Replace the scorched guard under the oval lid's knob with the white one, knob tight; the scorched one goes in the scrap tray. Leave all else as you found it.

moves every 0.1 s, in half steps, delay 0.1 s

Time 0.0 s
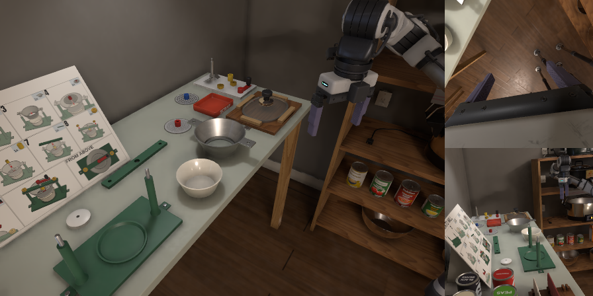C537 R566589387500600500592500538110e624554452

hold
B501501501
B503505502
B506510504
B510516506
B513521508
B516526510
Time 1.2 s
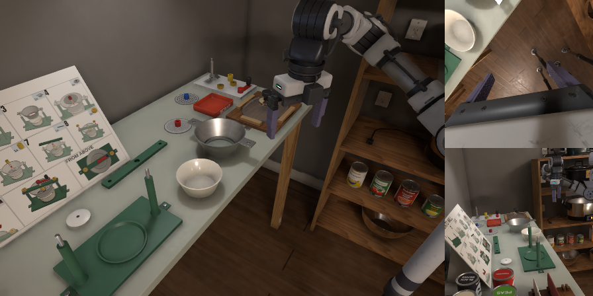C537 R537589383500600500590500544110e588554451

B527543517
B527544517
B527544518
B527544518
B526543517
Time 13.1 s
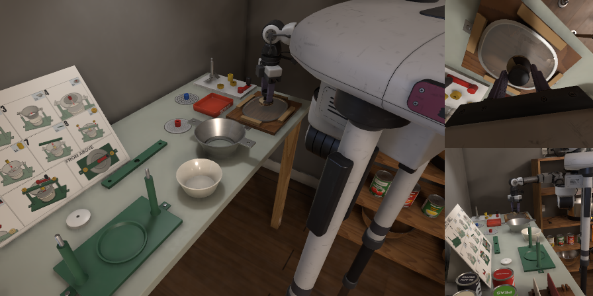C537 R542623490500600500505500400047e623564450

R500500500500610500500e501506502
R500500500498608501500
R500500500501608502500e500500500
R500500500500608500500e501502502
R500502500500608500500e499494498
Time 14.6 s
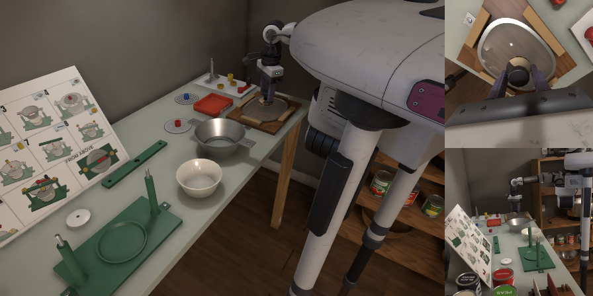C537 R542623490500600500480500598047e623561449

R500500500500546500500
R500500500
R500500500500502500500
R500500500500500500481
hold
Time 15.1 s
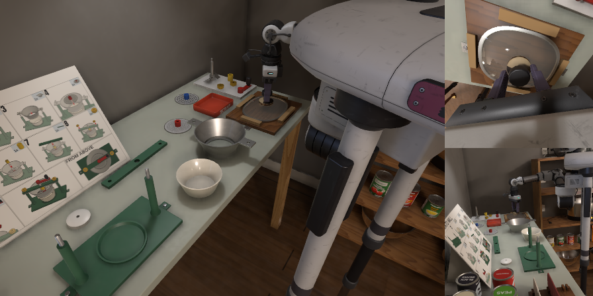C537 R542623490500600500509500600047e622559448

hold
hold
hold
hold
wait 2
R500500500500470500500
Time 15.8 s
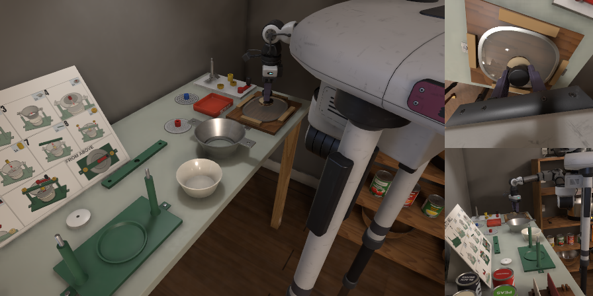C537 R542623490500600500508500600038e622559448

R500500500500436500500
R500500500500412500500
R500500500500400500500
R500500500500394500500
R500500500500392500500
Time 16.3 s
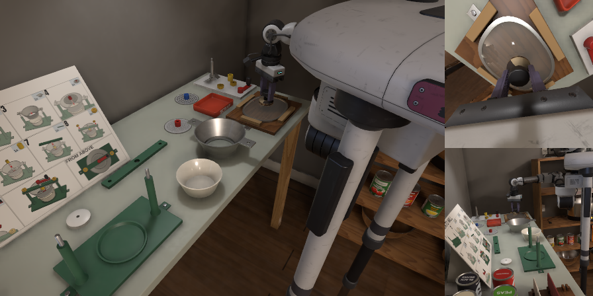C537 R542623490500600500436500576038e624566450

R500500500500392500500e502538512
R500500500500392500500
R500500500500392500500
R500500500500392500500
R500500500502392499500
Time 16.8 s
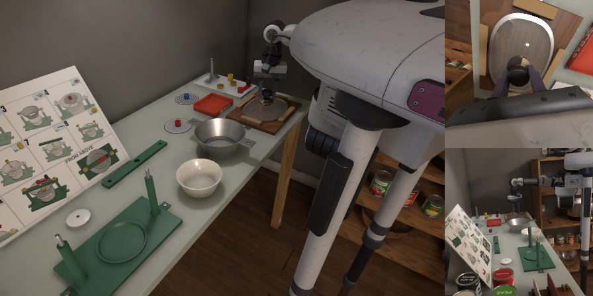C537 R542623490500600500401500488038e624575453

R500500500502392499500
R499500498500392500500
R499500498499392498500e498496501
R500500500501392497500
R500500500502392499500
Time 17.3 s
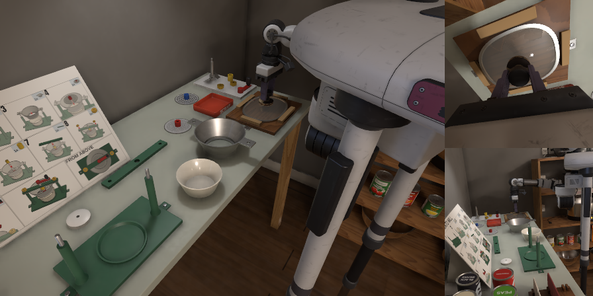C537 R542623490500600500456500410038e624578454

R498500501502392499500e499508503
R498500501502392499500e500482496
R500500500502392499500
R500500500502392499500
R500500500500392500500e503490496
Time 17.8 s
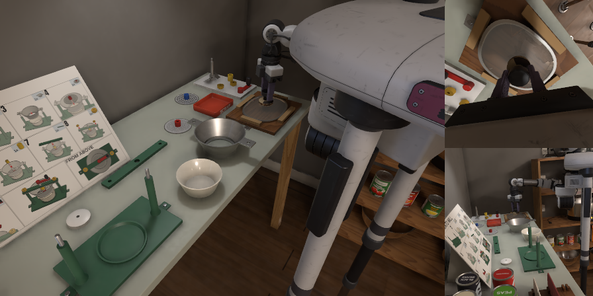C537 R542623490500600500552499414038e624579455

R500500500501392502500
R500500500501392502500
R500500500500392500500e501508502
R500500500500392500500e503488496
R500500500501392502500e503494496
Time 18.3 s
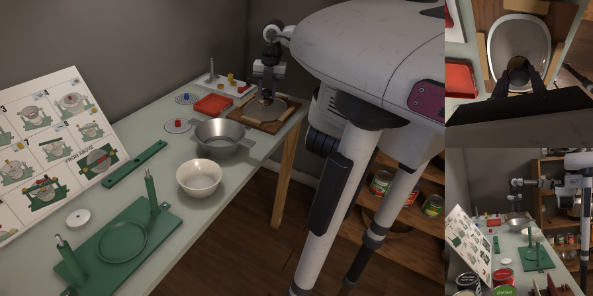C537 R542623490500600500600500497038e624578454

R500500500500392500500
R500500500500394500500
R501500502500404500500
R500500500500422500510
R500500500500454500509
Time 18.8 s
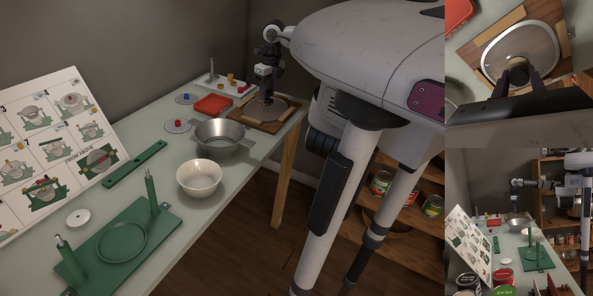C537 R542623490500600500566500576038e624582455

hold
hold
hold
hold
R500500500500506500500
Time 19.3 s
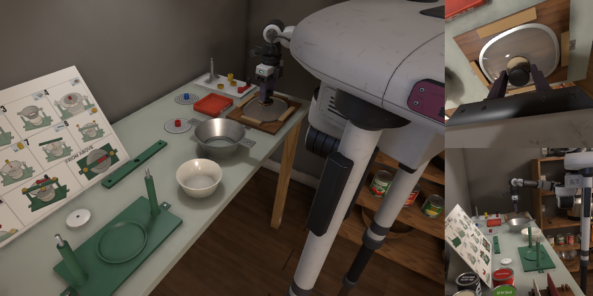C537 R542623490500600500560500580047e624582455

R500500500500532500500
R500500500500562500500
R500500500500586500500
R500500500501600502500
R500500500501606502500
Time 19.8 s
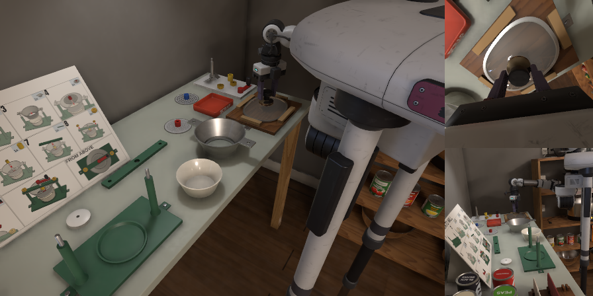C537 R542623490500600500594500533047e624579454

R500500500500608500500
R500500500500610500500
R500500500500610500500
R500498500499608503500
R500498500501608502500
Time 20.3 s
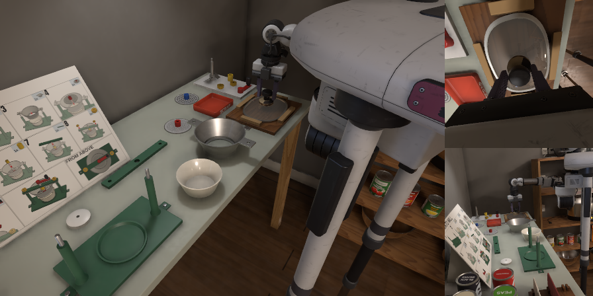C537 R542623490500600500579500438047e624571452

R500500500500610500500
R500500500500608500500
R500500500501608502500
R500500500501608502500e500490496
R500500500500608500500
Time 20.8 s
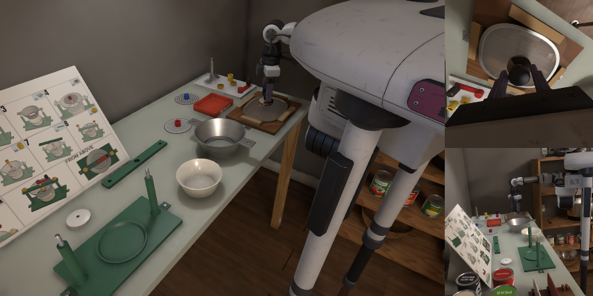C537 R542623490500600500490500400047e623564450

R500500500498610501500e501504502
R500500500501610502500e502512504
R500500500501608502500
R500500500500608500500e500500500
R500500500500608500500e498500501
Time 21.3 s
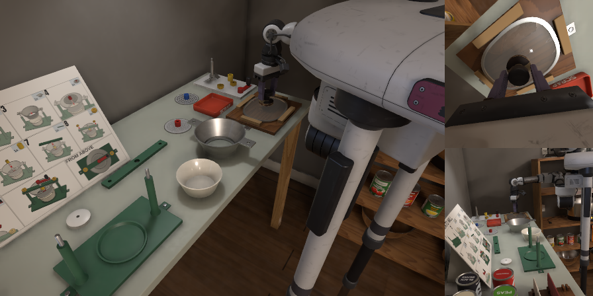C537 R542623490500600500411500455047e624564450

R500502500500608500500e497496499
R500500500500610500500e500500500
R500498500498610501500
R500500500498608501500e500500500
R500500500500608500500e502510504
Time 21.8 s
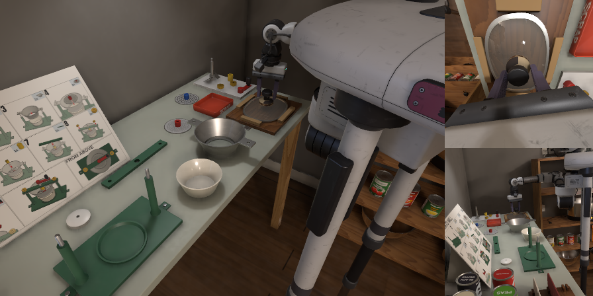C537 R542623490500600500414500551047e623563450

R500500500500608500500e501504502
R500500500500608500500e501504502
R500500500500608500500
R498500501500596500500e497484495
R500500500500578500500
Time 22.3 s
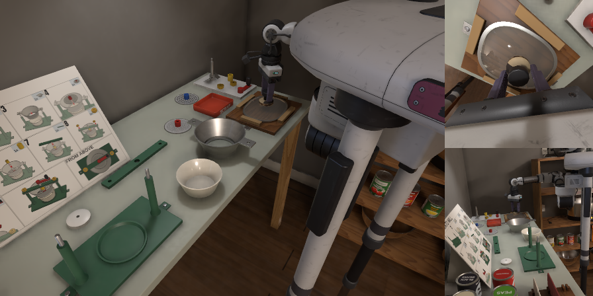C537 R542623490500600500493500600047e623562450

R500500500500546500500
hold
R500500500500502500500
R500500500500500500481
hold
hold
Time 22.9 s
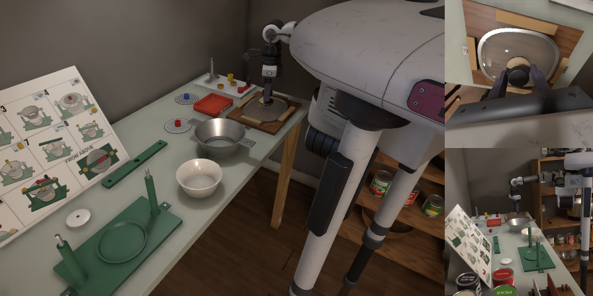C537 R542623490500600500514500599047e623561449

hold
hold
hold
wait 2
R500500500500468500500
R500500500500434500500
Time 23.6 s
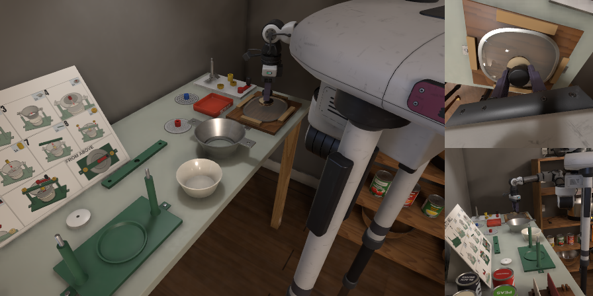C537 R542623490500600500505500600038e623561449

R500500500500412500500
R500500500500400500500
R500500500500392500500
R500500500500390500500
R500500500500390500500e502538512
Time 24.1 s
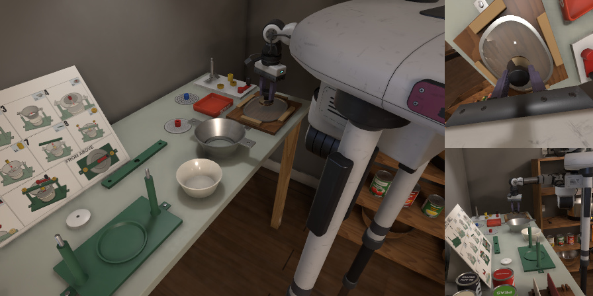C537 R542623490500600500424500565038e624569451

R500500500500390500500
R500500500500392500500
R500500500500392500500
R500500500502390499500
R498500501502390499500
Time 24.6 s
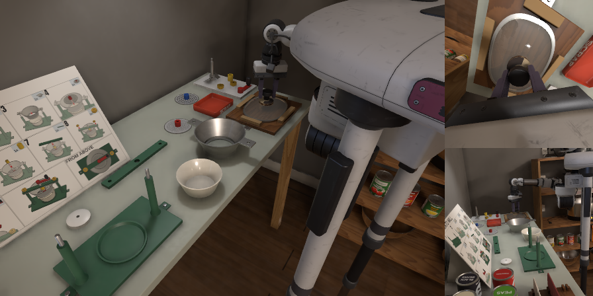C537 R542623490500600500404500471038e624577454

R498500501500392500500e497492499
R498500501502392499500
R498500501502390499500
R498500501502390499500e498496501
R497500499502390499500e499486498
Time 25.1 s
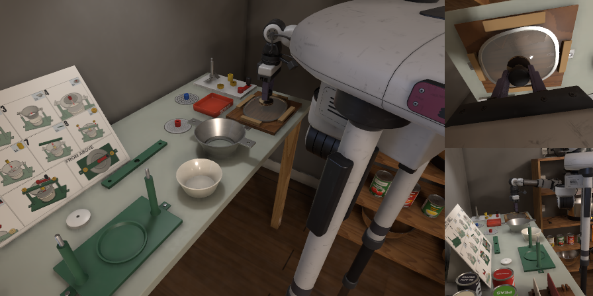C537 R542623490500600500473499404038e624578454

R497500499502390499500
R498500501502390499500e499510503
R498500501502392499500e501490497
R498500501502392499500
R500500500501390502500
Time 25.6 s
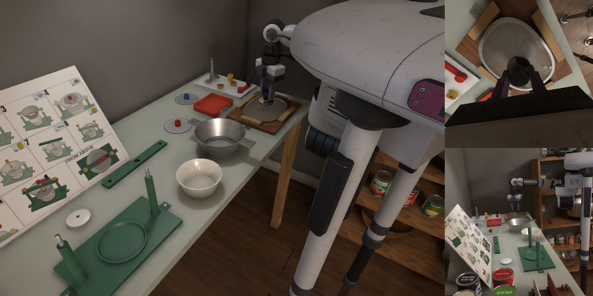C537 R542623490501600500567500426038e624577454

R500500500501390502500e503496496
R500500500500392500500e502484495
R500500500500392500500
R500500500500390500500e501510502
R500500500500390500500e501492497
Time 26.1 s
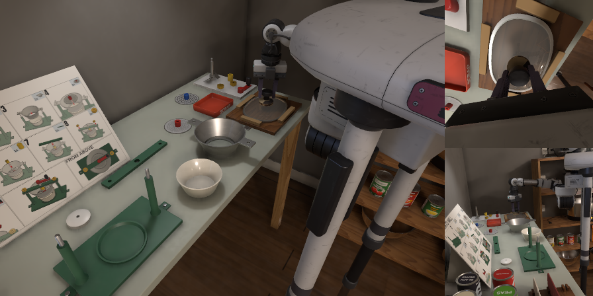C537 R542623490500600500599500517038e624578454

R500500500500394500500
R500500500500404500500
R500500500500420500510
R500500500500454500509
R500500500500484500500
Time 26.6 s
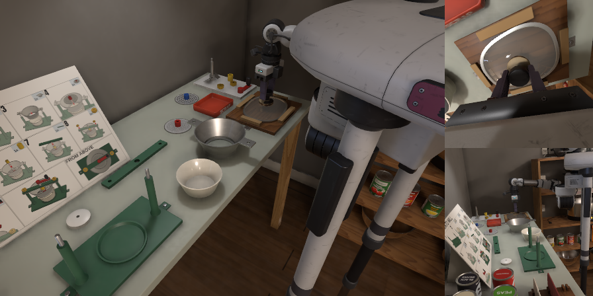C537 R542623490500600500560500580038e624580455

hold
R500500500500506500500
R500500500500532500500
R500500500500562500500e503478494
R500500500500586500500
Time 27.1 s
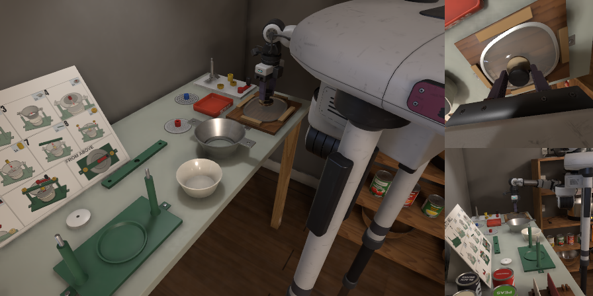C537 R542623490500600500576500565047e624578454

R502500499500600500500
R500500500500608500500
R500500500500610500500
R500500500501608502500
R500500500501608502500
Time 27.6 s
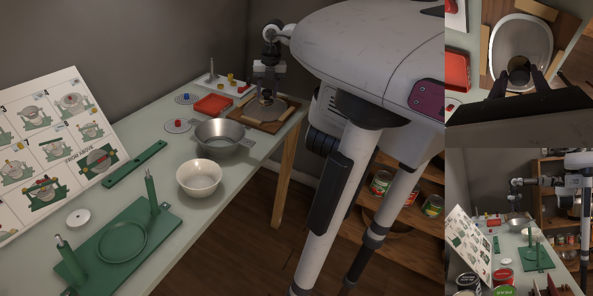C537 R542623490500600500597500475047e624571452

R500500500500608500500
R500498500500608500500
R500498500501610502500
R500500500501610502500e500492496
R500500500499608503500
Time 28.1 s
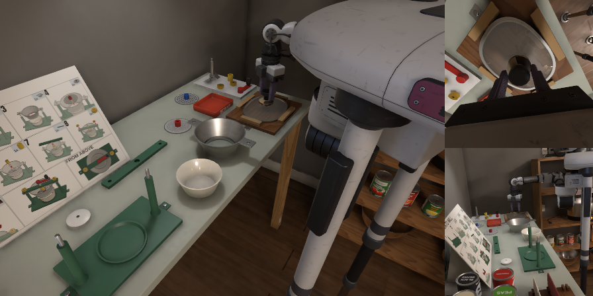C537 R542623490500600500530500405047e623564450

R500500500498608501500e501506502
R500500500500608500500e499506503
R498502501500608500500
R500500500500610500500e500500500
R502498499500610500500e501504502
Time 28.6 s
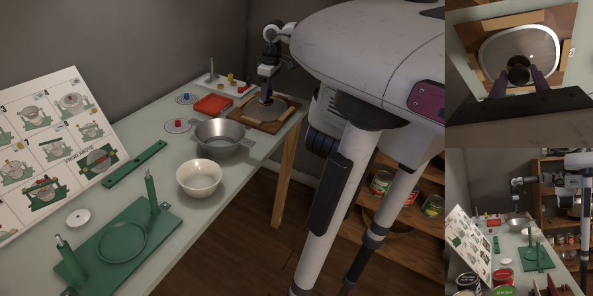C537 R542623490500600500436500423047e623564450

R500500500500608500500e500498500
R500500500500608500500e500500500
R500500500500608500500e500500500
R500500500500608500500e502510504
R500500500500610500500e500500500
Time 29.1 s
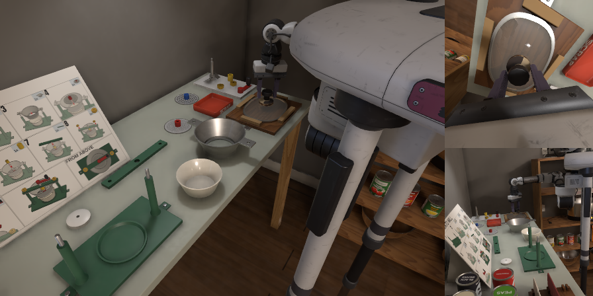C537 R542623490500600500401500512047e623564450

R500500500500610500500e498490496
R500500500500608500500e500502500
R500500500500608500500
R498500501501608502500e500500500
R500498500500606500500e502508504
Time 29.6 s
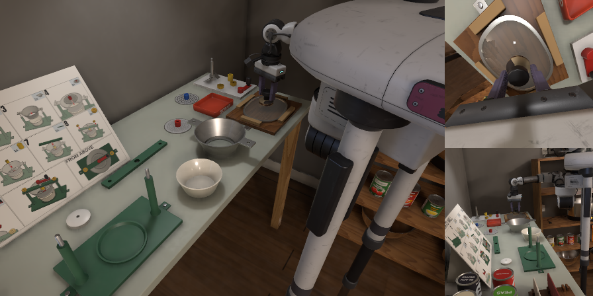C537 R542622490500600500457500590047e623563450

R500502500498596501500
R500502500500580500500
R500500500500546500500
R500498500500516500500
hold
